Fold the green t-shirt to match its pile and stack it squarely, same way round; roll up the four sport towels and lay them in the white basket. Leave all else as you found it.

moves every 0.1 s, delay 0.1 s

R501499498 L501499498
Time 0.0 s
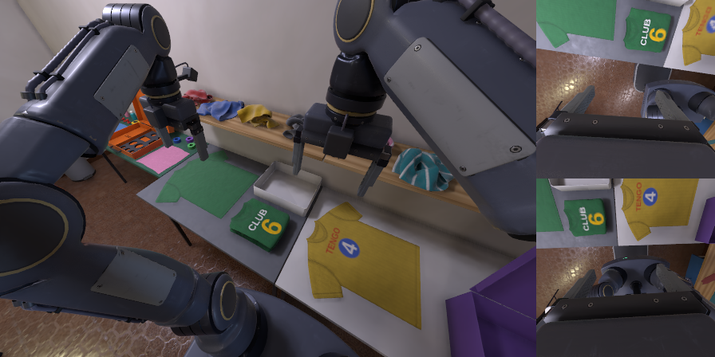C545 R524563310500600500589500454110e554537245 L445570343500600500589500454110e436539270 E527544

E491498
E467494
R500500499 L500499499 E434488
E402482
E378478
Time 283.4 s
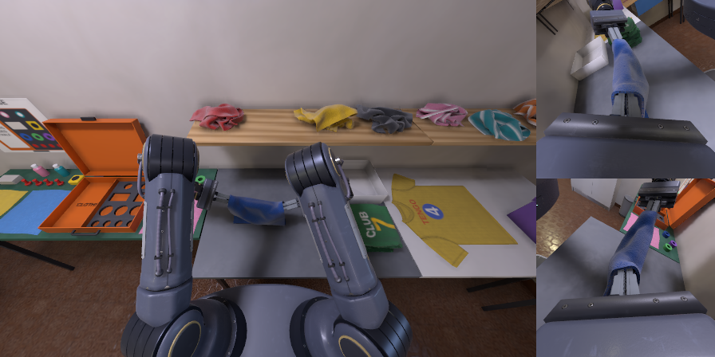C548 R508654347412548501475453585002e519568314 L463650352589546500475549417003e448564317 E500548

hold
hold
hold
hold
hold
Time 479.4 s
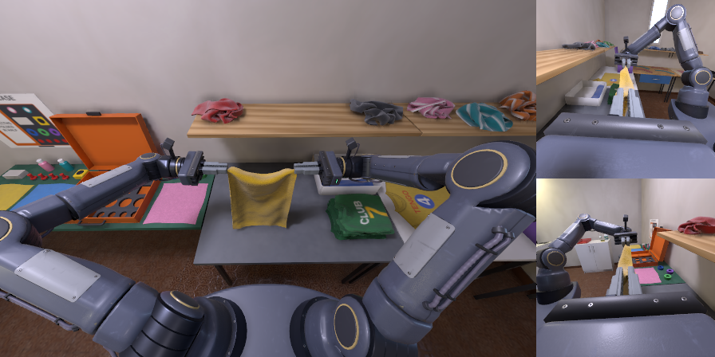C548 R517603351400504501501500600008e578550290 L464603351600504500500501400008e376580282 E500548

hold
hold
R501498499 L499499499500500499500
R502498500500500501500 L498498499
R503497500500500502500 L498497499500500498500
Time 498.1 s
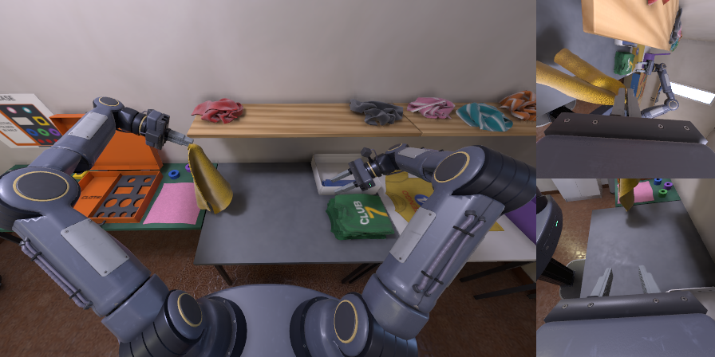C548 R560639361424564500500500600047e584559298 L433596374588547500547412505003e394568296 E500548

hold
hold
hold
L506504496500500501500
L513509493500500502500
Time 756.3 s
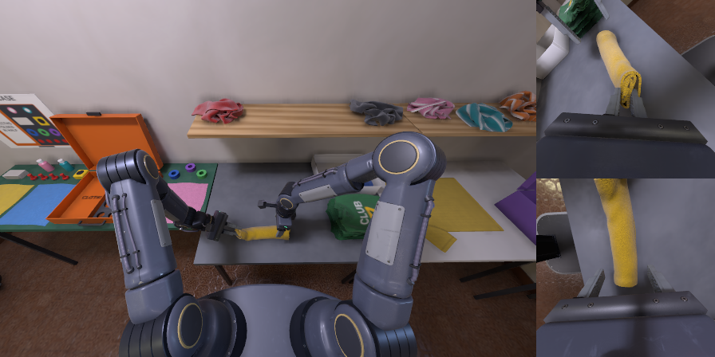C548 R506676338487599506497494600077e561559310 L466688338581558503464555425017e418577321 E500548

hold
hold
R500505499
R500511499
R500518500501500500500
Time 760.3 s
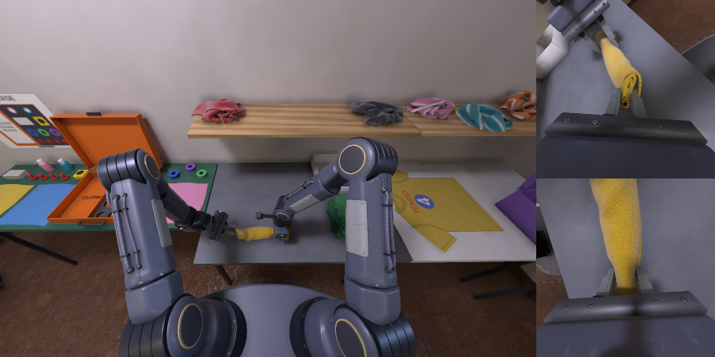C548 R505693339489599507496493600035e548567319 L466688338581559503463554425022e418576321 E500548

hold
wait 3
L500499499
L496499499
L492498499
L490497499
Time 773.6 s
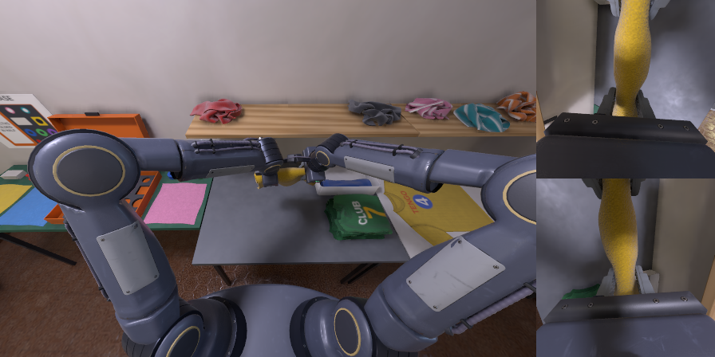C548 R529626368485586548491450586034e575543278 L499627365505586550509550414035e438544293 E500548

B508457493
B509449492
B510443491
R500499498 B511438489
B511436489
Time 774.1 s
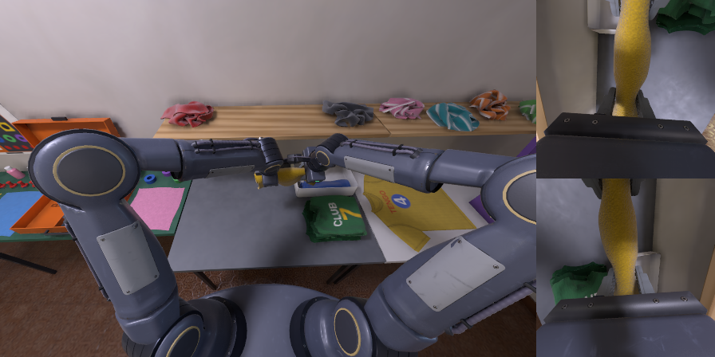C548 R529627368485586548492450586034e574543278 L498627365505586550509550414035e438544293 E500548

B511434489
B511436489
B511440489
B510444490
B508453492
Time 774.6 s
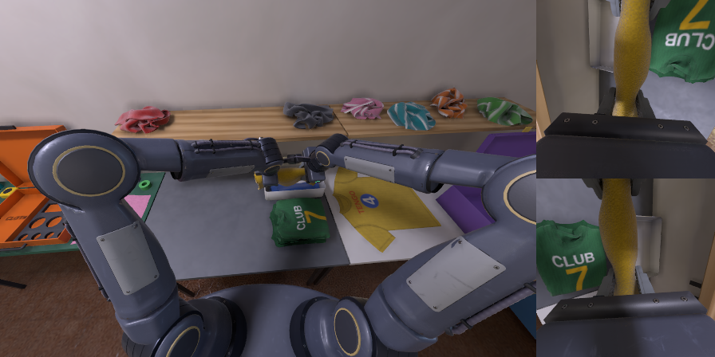C548 R529627368485586548492450586034e571543278 L498627365505586550509550414035e434544292 E500548

B506462494
B505473495
B503483497
hold
hold
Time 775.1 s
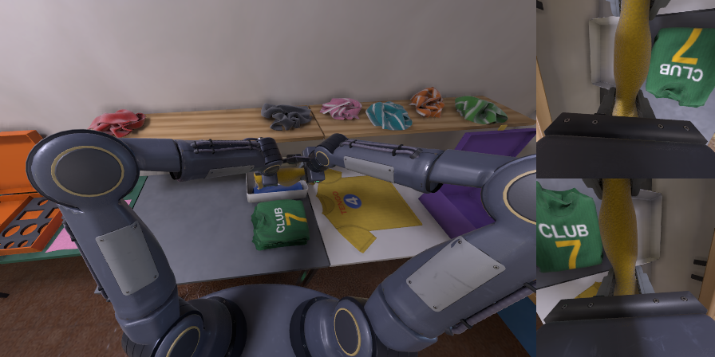C548 R528627367485586548492450586034e574543278 L498627365505586550509550414035e437544292 E500548

B500500500
hold
hold
hold
hold
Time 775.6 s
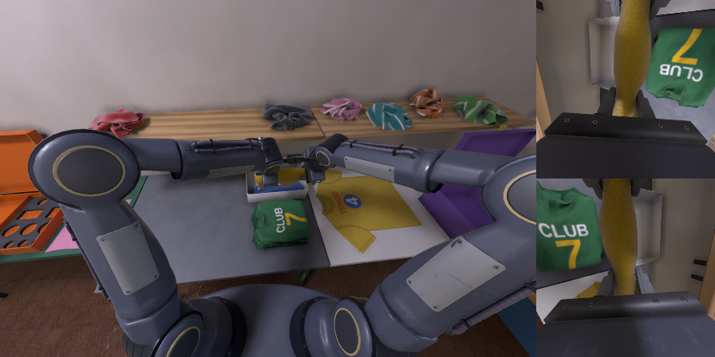C548 R529627368485586548492450586034e575543278 L498627365505586550509550414035e438544293 E500548

hold
hold
R499501499 L500501499
R499506499e500507501 L499506499e500507501
R500512499e500514500 L499513499e500514500
R500519499e500520501 L499519499e500520501
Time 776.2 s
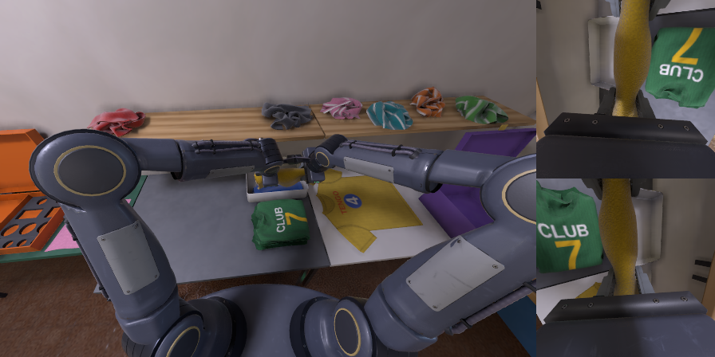C548 R529627368485586548492450586034e575543278 L498627365505586550509550414035e438544293 E500548

R500523499e500521502 L500523499e501522502
R500526499e500522503 L500526499e502522502
R499522499e500521502 L500521499e501521501
R499520499e500521501 L500519499e500521500
R499518499e500521500 L499518499e500521500
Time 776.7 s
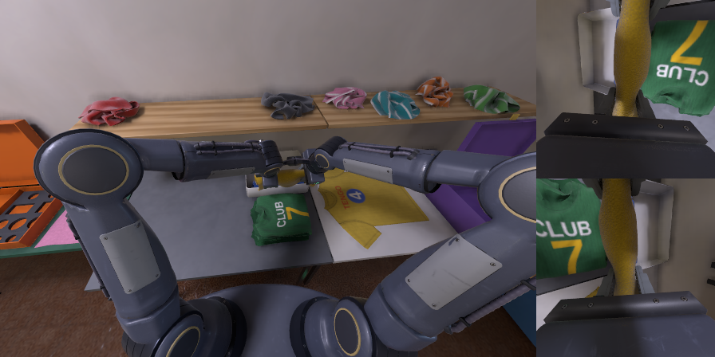C548 R529629368485586548491450586034e575542279 L498629365505586550509550414035e438543293 E500548

R500519499e500521500 L499520499e500521500
R500519499e500521500 L500520499e500521501
R500519499e500520501 L500519499e500521501
R499520499e500521501 L500520499e500521501
R499517499e500521500 L499517499e500521500
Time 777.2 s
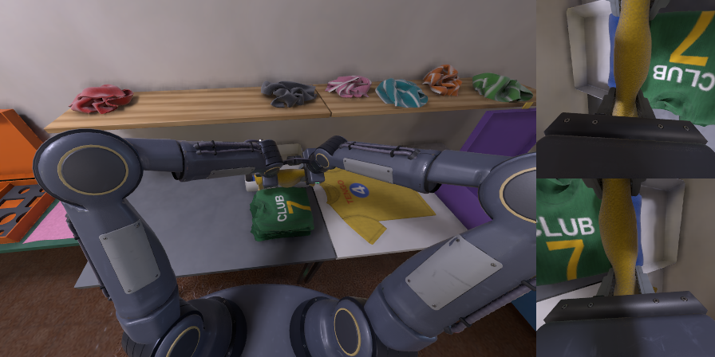C548 R529628368485586548492450586034e575543279 L498628365505586550509550414035e438544293 E500548

R500511499e501518498 L500511499e499517498
R500503499 Le499508499
hold
L499499499
hold
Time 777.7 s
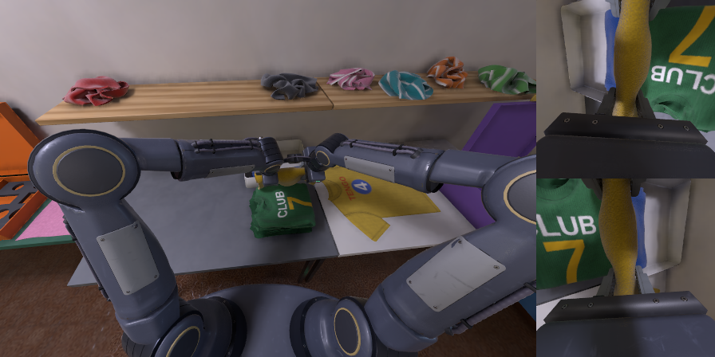C548 R529626368485586548492450586034e575543278 L499627365505586550509550414035e438544293 E500548

hold
R498502505502500500500 L498502505502500500500
R496505512503500500500 L496505512503500500500
R494508520505500501500 L493508520505500500500
R494509526506500501500 L492509526506501500500
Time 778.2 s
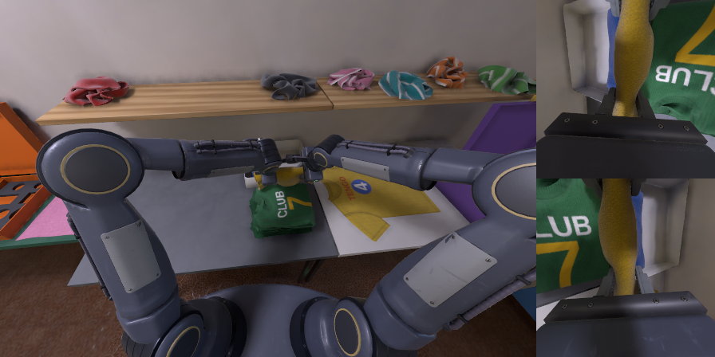C548 R528629373485584552492447584034e574545283 L497629370505584554509553416035e439545295 E500548

R495509528506500501500 L494509528506501501500
R495508529506500501500 L495508529506500501500
R496507530505500501500 L496506530505500500500
R496505530505500500500 L495505530505500500500
R495505530505500500500 L495506530505500501500
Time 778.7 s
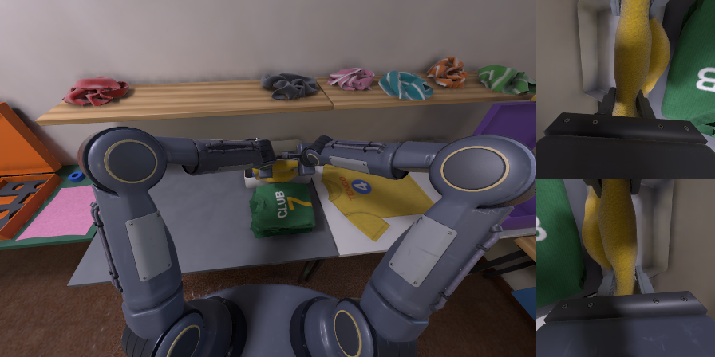C548 R526633388483579559493439579034e571548292 L495633385505579561508560421035e441549301 E500548

R495505530504500500500 L496506529504500500500
R496506529503500500500 L496506530503500500500
R496506529 L495506530
R496507530500500500500 L496507529500500500500
R496508530498500500500 L496507529498500500500
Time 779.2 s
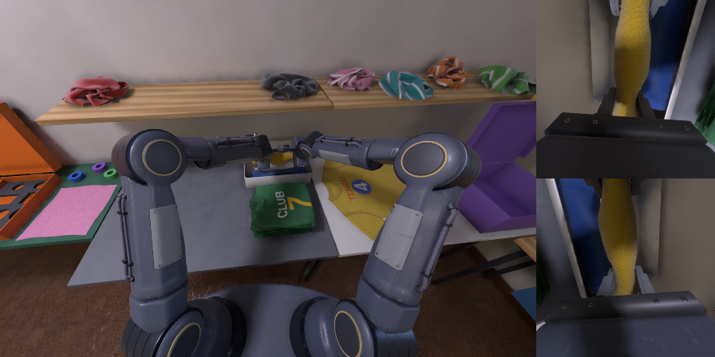C548 R523637406483576562492436576034e567558307 L492637403504576564507564424035e445558311 E500548

R496508529497500500500 L496508529497500499500
R496509528497500500500 L496509528497500499500
R497510525495501500500 L496511525496500500500
R497513521493500499500 L497513521493500500500
R497515517491500499500 L497516517490500499500
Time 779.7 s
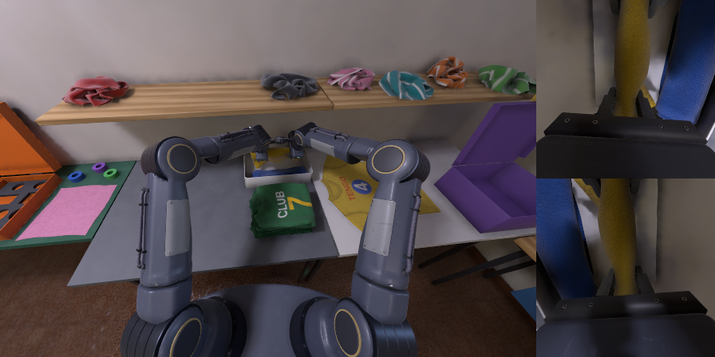C548 R521643421484582555492443582034e564572320 L491643418504582557508557418035e445571323 E500548

R498517513490500499500 L497517513489500498500
R498515509491500499500 L498515509491500498500
R499511505493500499500 L499511505494500499500
R500505501 L500506501497500500500
R500501499
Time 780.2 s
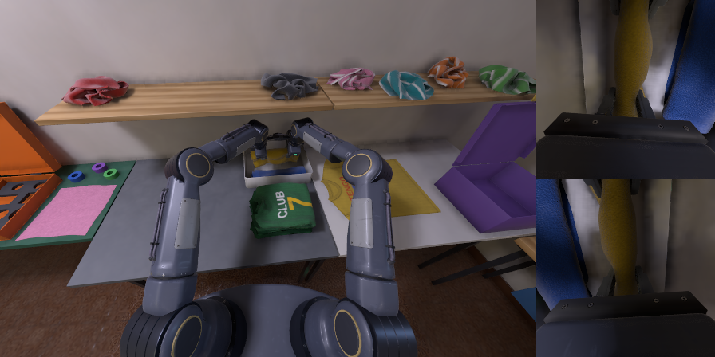C548 R521651425485589543491456589034e558584328 L490651422506589545509544411035e447583329 E500548

R500499499500500500500
hold
hold
R499498505502500500500 L499498505502500500500
R499497510505500500500 L498497510504500500500
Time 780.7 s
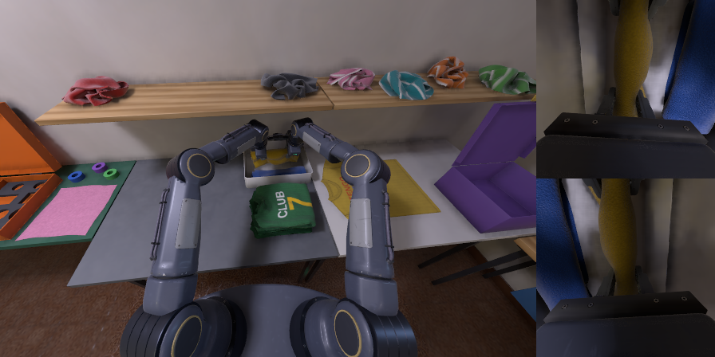C548 R521651426485589543491455589034e557585328 L490651423506589546509545411035e448584329 E500548

R498498512506500500500 L498497513505500501500
R498497513506501500500 L498497513506500501500
R498497513505501501500 L498497512506500500500
R498497511505500501500 L498497511505500500500
R499498507 L499497507
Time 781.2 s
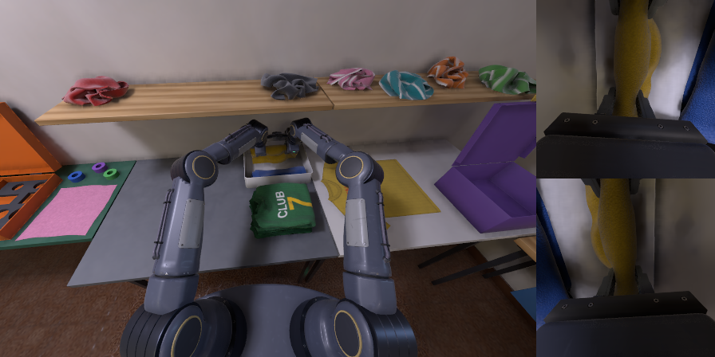C548 R520650434484584552492446584034e555588330 L489650431505584554508553416035e449586330 E500548

hold
L500499499501500500500
hold
L499499499
hold
hold
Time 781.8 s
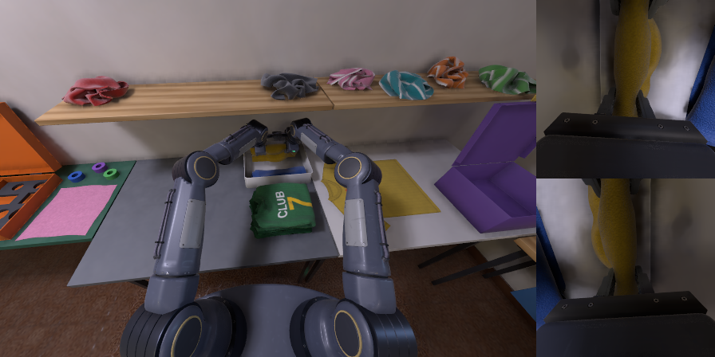C548 R520650434484584553492446584034e555588330 L489650431505583555508554416035e450586330 E500548

R501507485498500499500 L502507485497500500500
R503516472495500499500 L503516472494500500500
R504520468490500499500 L504520468490500499500
R504521471486500498500 L503520471486500498500
R503519477484500498500 L502519476484500498500
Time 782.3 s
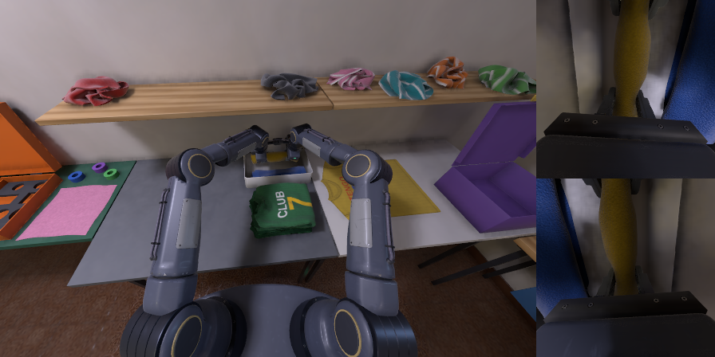C548 R521658423486590541491458590034e558585328 L490658420506590542509542410035e447584330 E500548

R502514483484500499500 L502515482483500499500
R501509489484500499500 L501509489484500499500
R500506493486500498500 L501505493487500498500
R499503496492500499500 L500502496492500499500
hold
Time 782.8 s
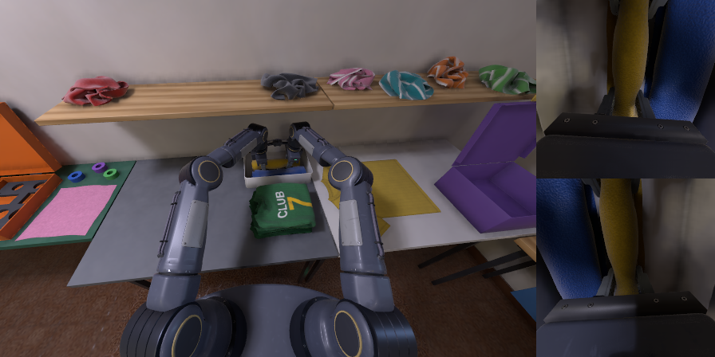C548 R522663417488598517490482598034e551595332 L491663414509598518510518402035e452594333 E500548

L500500499500500500500
hold
hold
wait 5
R500499499500500500515 L499499499500500500515
R501499499499500500532 L499499499500500500532
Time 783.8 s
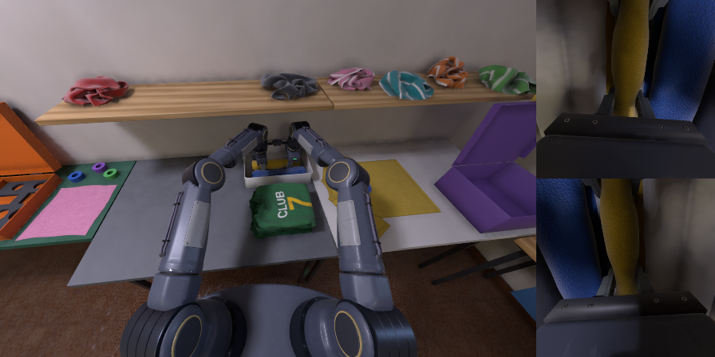C548 R522663417488598517491482598034e551595333 L491663414509598518510517402035e452595333 E500548

R500499499 L499500500
R500499500500500500537 L500500500500500500537
L500499500
R500497499 L500497499
R500493498501500500500 L500493498501500500500
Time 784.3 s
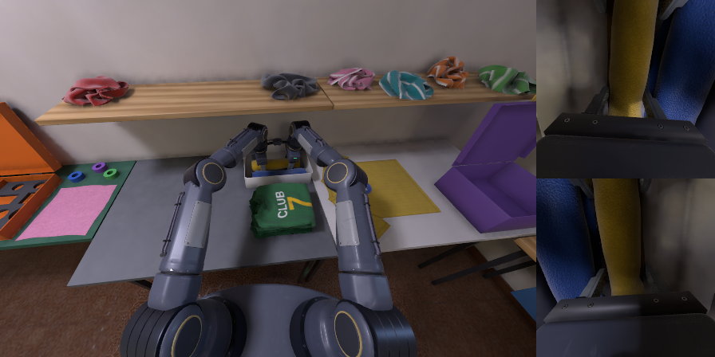C548 R522663418488598516491483598071e550596333 L491663415509598518510517402068e452596333 E500548

R500489498502500500500 L500489497502500500500
R500484497505500500500 L500484496505500501500
R500480496507500500500 L500481496507500501500e488481494
R501478494509500501500 L500478494509500501500
R501479492510500501505 L500478493510500501506
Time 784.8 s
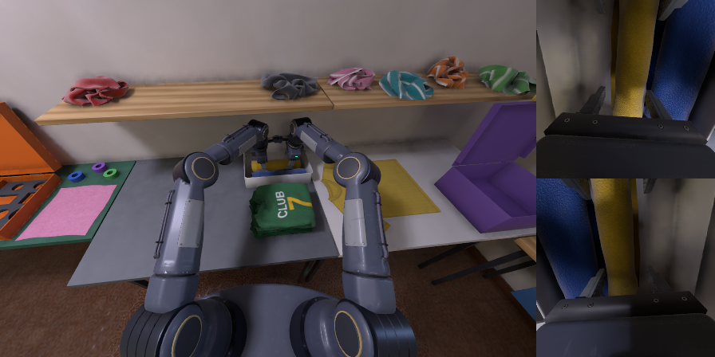C548 R522655417488596524491475596071e554588330 L491655414508596526509525404072e449588331 E500548

R501480491510500501500 L501480491510500501500
R500485491509500501500 L501485491509500500500
R501491494506500501500 L500491494506500500500
R500497497
hold
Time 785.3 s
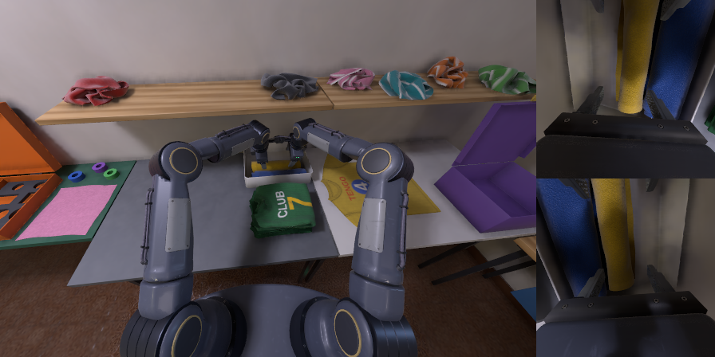C548 R522648414486591538491461591076e562574322 L491648411507591540509539409078e443575325 E500548

L500500499
hold
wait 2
R502499493499500500493 L502499494499500500492
R505499487497500500479 L504500487498500500479
R507499481496500500500 L506500481496500500500
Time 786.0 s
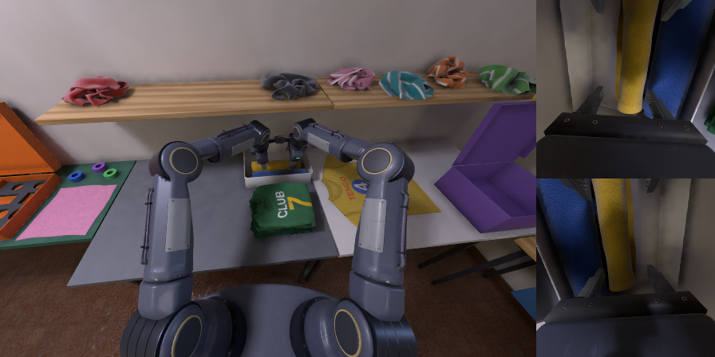C548 R523648412486592537491462592076e564573321 L492648409507592539509538408078e443574324 E500548

R506500478495500499477e510495494 L507500479495500499475
R505502480494500499500 L506501480494500499500
R503504482492500499500 L504503481492500499500
R502507484491500499500 L502506484491500499500
R501509486491499499500 L501509486491500499500
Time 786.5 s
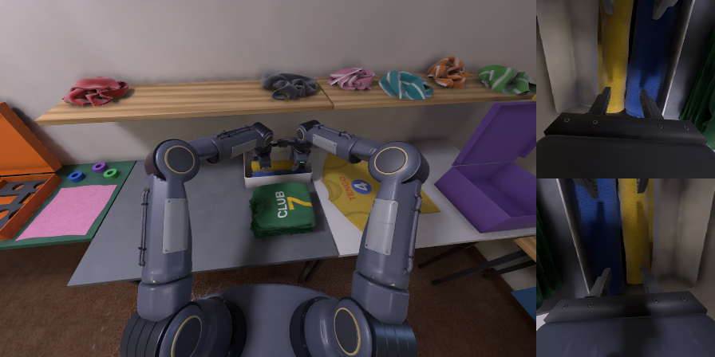C548 R525649403487595527491472595052e567571319 L495649400508595530510529405053e442572323 E500548

R501509489493500500500 L501509489492500499500
R500506493495500500500 L500507493495500500500
R500503496 L500503497498500500500
L500501498
hold
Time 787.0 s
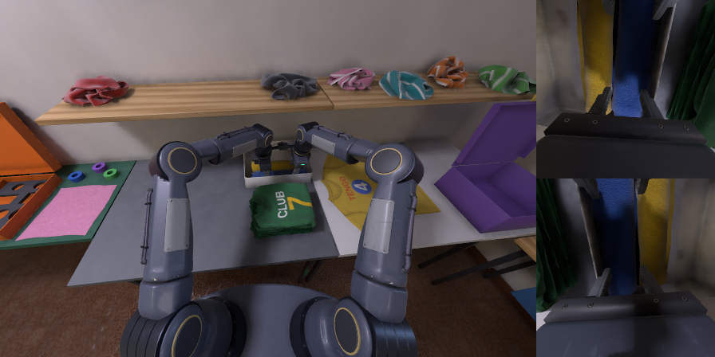C548 R526653398488598516490482598052e566574320 L495653395508598519510518402053e443575325 E500548

hold
R500499499
hold
hold
R501499500
hold
R500499499
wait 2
R499499499498500500500 L499499499498500500500
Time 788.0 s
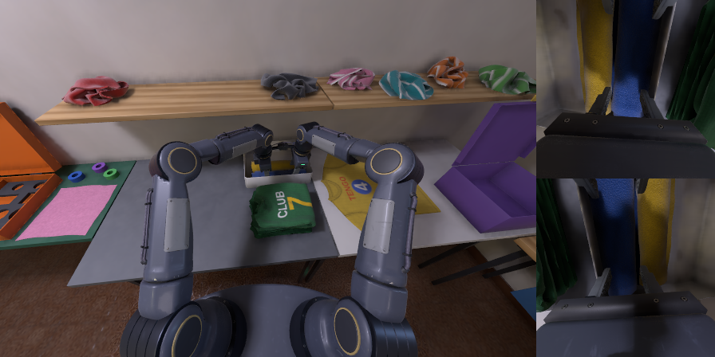C548 R526653398488598516490482598052e567574320 L495653395508598519510518402052e443575325 E500548

R499500498496500499496 L499500499496500499496
R499501498495500499500 L500501499495500499500
R500501498494500499493 L500501498494500499493
R500503498493500499500 L500502497493501499500
R499504498493500499500 L500504497492501499500
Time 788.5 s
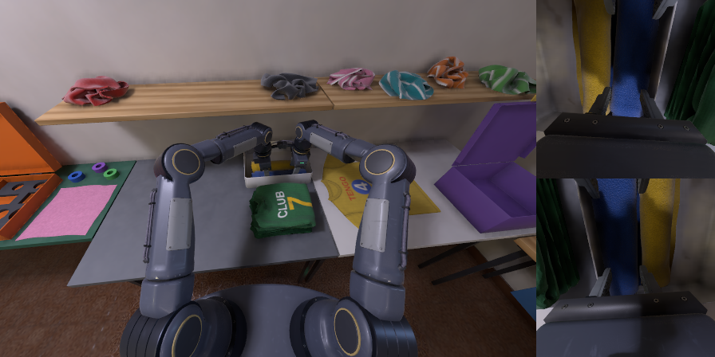C548 R526654398489599509490490599045e564577323 L495654395510599511510510401053e444578327 E500548

R499505498495500500500 L500505498494500500500
R500506498497500500500 L500507498497500500500
R501509498498500500500 L500509498
R500511499498500499500 L500511499499500500500
R500510499 L500509499498500500500
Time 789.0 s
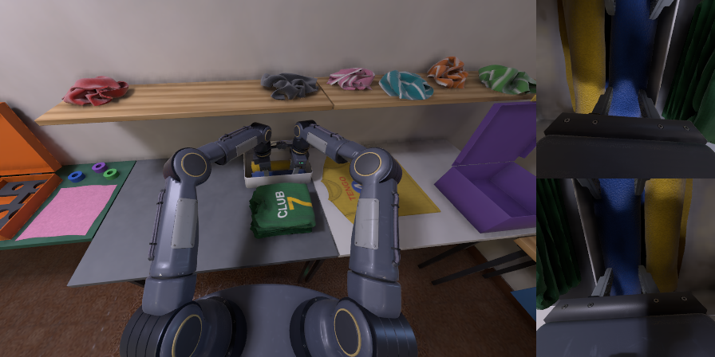C548 R526658397489599500490499599045e561582326 L495658394510599502509501400046e446584330 E500548

R500508499499500500500 L499508499
R501505499
hold
hold
hold
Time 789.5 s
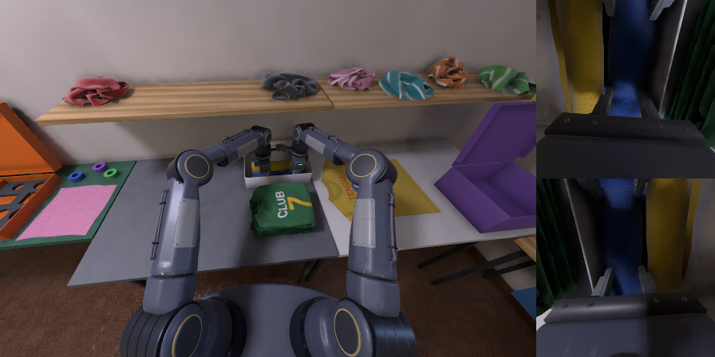C548 R526660397489599498490501600045e561584327 L495661394510599500509499400045e446586330 E500548

hold
hold
hold
hold
hold
hold
hold
hold
L500500499
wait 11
R503502499501500499491 L500501499500499500491
R503504499501501499490 L500502499500499500490
R503503500501501499490 L499501499501499500490
R502502500501500499490
R501501499501500500492 L499500499500500500490
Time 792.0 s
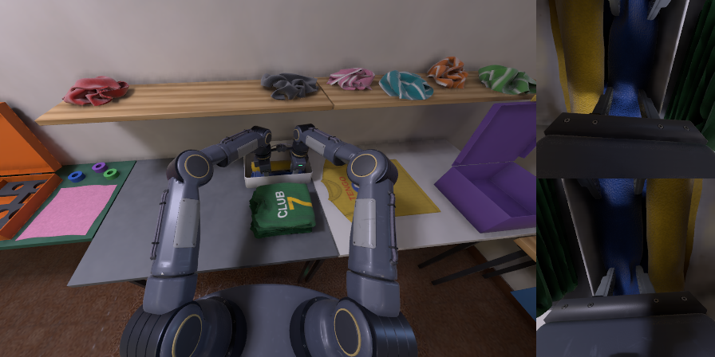C548 R526661397490599499491500600035e561584327 L495661394511599501510500401038e446585330 E500548

hold
hold
R501501500
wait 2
R501501499500500499490 L500500499500500500490
hold
